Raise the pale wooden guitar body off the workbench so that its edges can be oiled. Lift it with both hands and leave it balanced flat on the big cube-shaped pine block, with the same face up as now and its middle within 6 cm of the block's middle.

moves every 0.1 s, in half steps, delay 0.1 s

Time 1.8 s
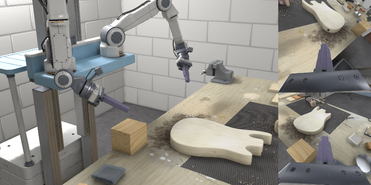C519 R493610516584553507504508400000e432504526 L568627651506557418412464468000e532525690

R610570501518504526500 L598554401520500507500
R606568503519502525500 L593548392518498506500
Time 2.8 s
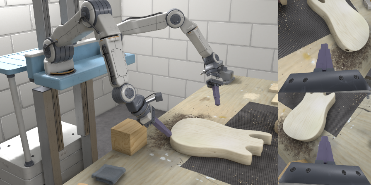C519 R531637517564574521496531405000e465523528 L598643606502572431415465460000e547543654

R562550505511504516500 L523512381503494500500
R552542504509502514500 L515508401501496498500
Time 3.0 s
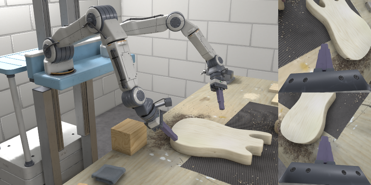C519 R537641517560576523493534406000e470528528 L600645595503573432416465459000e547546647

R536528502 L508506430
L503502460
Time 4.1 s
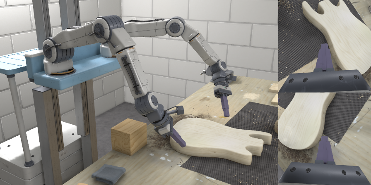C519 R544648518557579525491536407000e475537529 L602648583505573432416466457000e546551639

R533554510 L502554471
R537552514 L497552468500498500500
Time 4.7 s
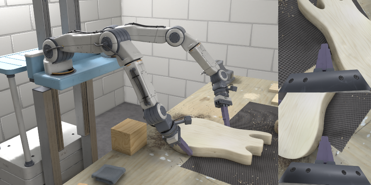C519 R552659521557579525491536407000e480549530 L602658576505573432417466457000e546562635

R518502519 L483504479
R515500517 L485500483
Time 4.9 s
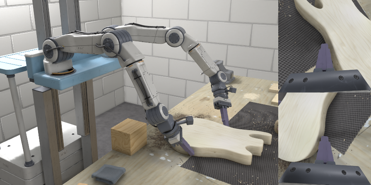C519 R553659522556579525491536407000e482550532 L600659575505573432417466457000e546562633

R510500513 L488500486
hold
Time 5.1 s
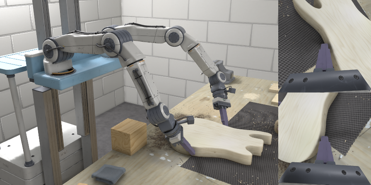C519 R554659523557579525490536407000e482550532 L600659574506574433417466456000e546562632

hold
R509500512503498500500
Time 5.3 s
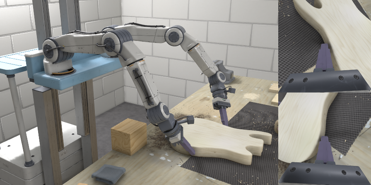C519 R554659523556579524490536407000e482550532 L600659574507574433417467455000e546561632

hold
hold
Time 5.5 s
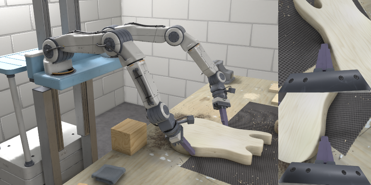C519 R554659523556579524490536407000e482550533 L600659574507574433417467455000e546561632

hold
hold
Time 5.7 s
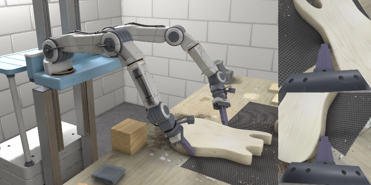C519 R554659523556579524490536407000e482550533 L600659574507574433417467455000e546561632

hold
R513488515 L485486483
R517474521 L480472480
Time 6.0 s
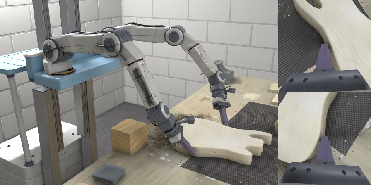C519 R554659523556579524490536407000e482550533 L600659574507574433417467455000e546561632

R516452522 L479452479
R513428523 L476430479
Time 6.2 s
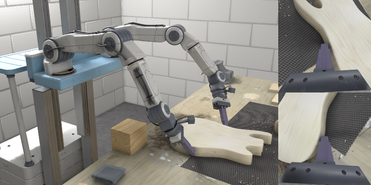C519 R554659523555580524489535407000e482549533 L600658574508575434417468454000e546560632

R507410523 L470412477
R501400521 L465402476
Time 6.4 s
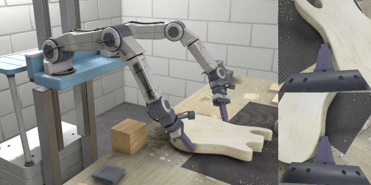C519 R554654523555580523488535407000e482546534 L600653574508575434417468453000e545555632

R491392521 L454394475
R481390521 L444392475
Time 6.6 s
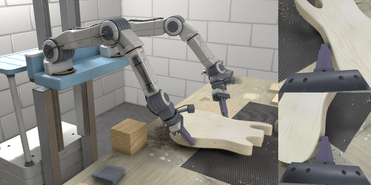C519 R553647523555580523488534407000e481540534 L599647574509575434417469453000e544549632

R473400519 L435402476
R467412520 L431414475
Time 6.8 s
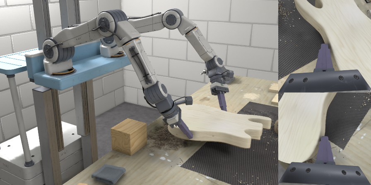C519 R550639523555580523488534407000e478533535 L596639574509575435418469453000e542541632

R467430520 L431432475
R473446519 L435448476
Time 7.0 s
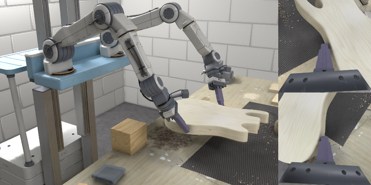C519 R546633522555580523488534407000e475526536 L592633574509575435418469453000e539534632

R486462522 L447464477
R499476522
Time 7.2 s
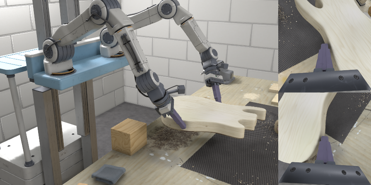C519 R543630522555580523488534407000e472522536 L589630574509575435418469453000e537529632

hold
hold
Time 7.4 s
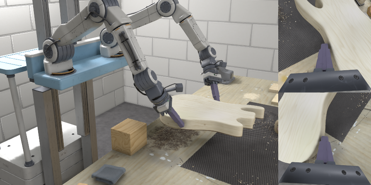C519 R542629522555580523488534407000e471520536 L588629574509575435418469453000e536526632

hold
R501490521 L465492476494510505500
R486490522 L451492475
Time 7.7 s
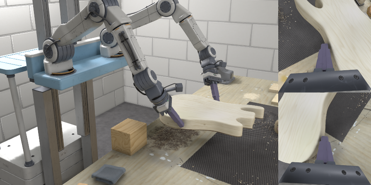C519 R542629522555580523488534407000e471520536 L588629574509575435418469453000e536526632

R467490523505498494500 L434492475494512505500
R453490522505500494500 L419490474
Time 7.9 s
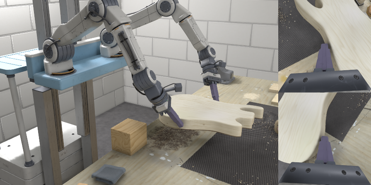C519 R540629522555580523488534407000e470519536 L586629574509575435417469453000e535526632

R437492523 L405492473494512505500
R423492522506500495500 L393492471494512505500
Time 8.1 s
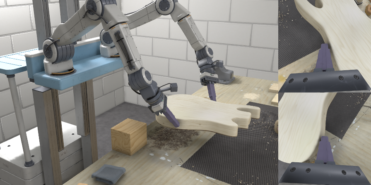C519 R536628522555580522487534407000e468517536 L583629573508575435417469454000e534524631

R407492522506500495500 L379492470494514505500
R396492524506502495500 L367490469494516505500
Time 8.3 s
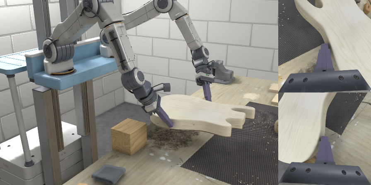C519 R530629522556580521486534407000e465515535 L577629573508575435417469454000e532521630

R385492523506502495500 L357490469494516505500
R379492523506502495500 L350490469494516505500
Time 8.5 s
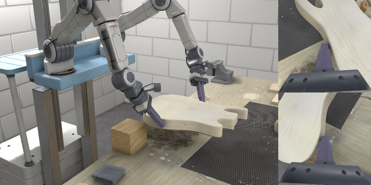C519 R521629522556580520485534407000e461512534 L569629572506575434416469456000e529518629

R376492524505502494500 L346492471494516505500
R373492524505504494500 L345492469492516504500
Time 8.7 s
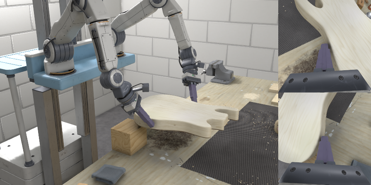C519 R511628523556580519483534407000e456510533 L560628571505575434415469457000e526515628

R373492524505504494500 L345492469492516504500
R376494524 L346492471492516504500
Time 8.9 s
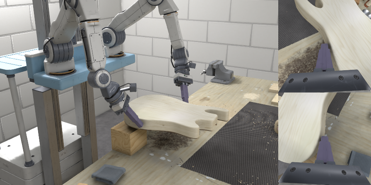C519 R500628523557581518481534408000e450507531 L550628570504575434415468459000e523512626

R381494524506502495500 L351492471494516505500
R517500501500500500500 L516498502500500500505
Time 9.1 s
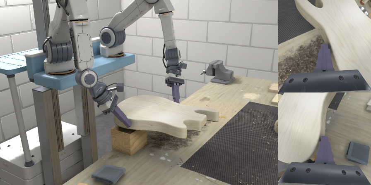C519 R489628523557581516479533408000e444506529 L540628569503575434414468460000e519510623

hold
R582498502
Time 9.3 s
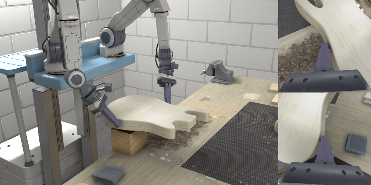C519 R481628523556581516478533408000e439505527 L532628569501576435413468462000e517509621

hold
R503496500
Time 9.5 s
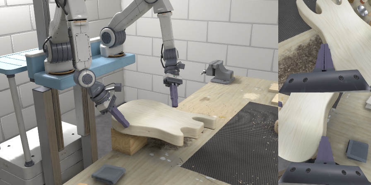C519 R491629523556581516479532408000e445506529 L541629570503576435414469460000e520510623

hold
R502500501
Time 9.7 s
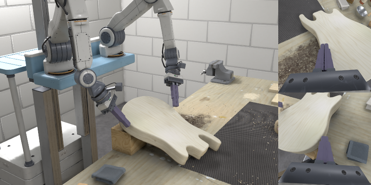C519 R491628523557581516479533408000e445506529 L541628569503575434414469460000e520511623

L500498500
hold
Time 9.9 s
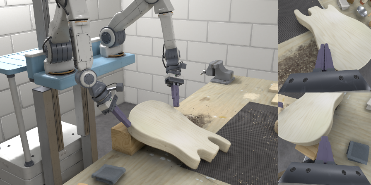C519 R491628523557581516479533408000e445506529 L542628570503575434414468460000e520511624

R500500500
hold
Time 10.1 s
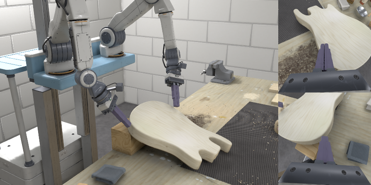C519 R491628523557581516479533408000e445506529 L542628570503575434414468460000e520511624

hold
R509506484502498501500 L512502504502500504500
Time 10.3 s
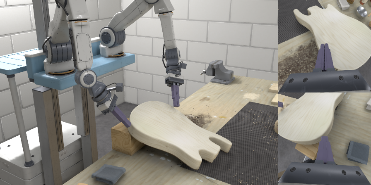C519 R491628523557581516479533408000e445506529 L542628570503575434414468460000e520511624

R518514466503496502500 L524502508504500508500
R532524449505494504500 L537508514507500513500
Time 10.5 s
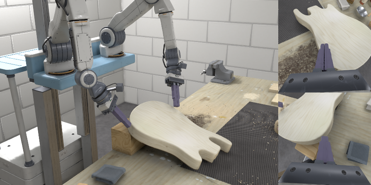C519 R492629522557581517479534408000e445506529 L542628570502575434414468460000e520511624

R539530439505492504500 L543510516509502517500
R544532436505490506500 L547516518511502521500
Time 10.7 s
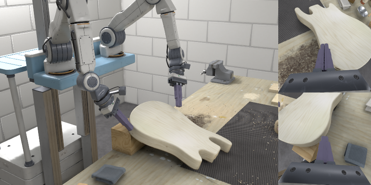C519 R494631518555581519481535408000e446509527 L545629571499577436415465460000e522512625

R549534436505490506500 L547520518512502524500
R551534443505488506500 L542526514513502525500
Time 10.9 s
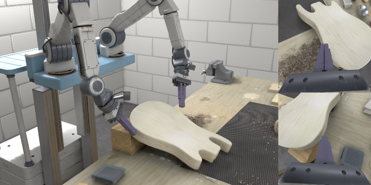C519 R498633513554581522483536408000e448512524 L549630572494578438417462460000e524513626

R549534452507488508500 L535530514515502527500
R548532464507488508500 L526532509515502527500
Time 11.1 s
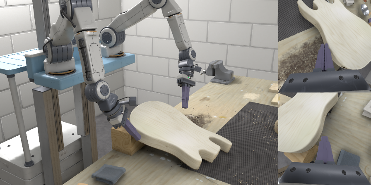C519 R501636508552582525485537408000e451517522 L552632573489580440419458459000e527516627

R547528475507488508500 L518532506517502528500
R544524486508488506500 L510532500517502528500
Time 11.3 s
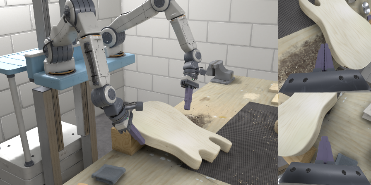C519 R505638506549583528487539409000e453521520 L554634574483581444422454457000e530520626

R539522495508488506500 L504532498517504528500
R538520504508488506500 L496530495514504528500
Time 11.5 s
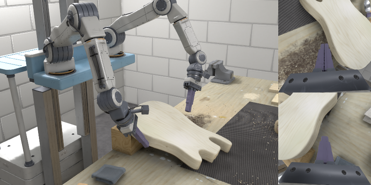C519 R509640504546583531489540409000e456525519 L555637574476582447426450456000e532524626

R534516511507488508500 L492528491515502527500
R534514521 L486526482510502520500
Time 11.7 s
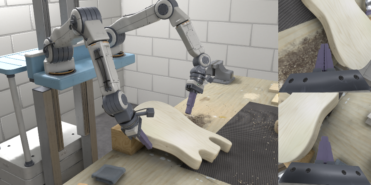C519 R511642505544583535492542410000e458529518 L555639573469581451429446455000e534528624

R533510530 L482522474
R529506532 L482516471
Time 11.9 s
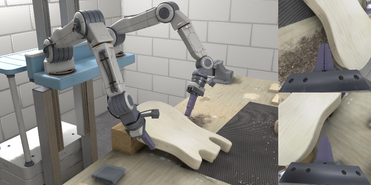C519 R514643506541583537493543410000e460531518 L554641572464581454432443453000e535532623

R523502530 L483508472
R516500525 L485504476
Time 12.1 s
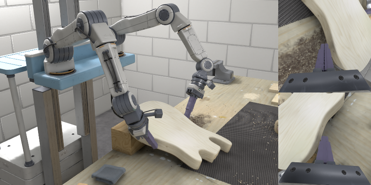C519 R516643509541583537493543410000e462532520 L552643570463581454433443453000e535534621

R511500521 L487502480
R508500516 L491500486
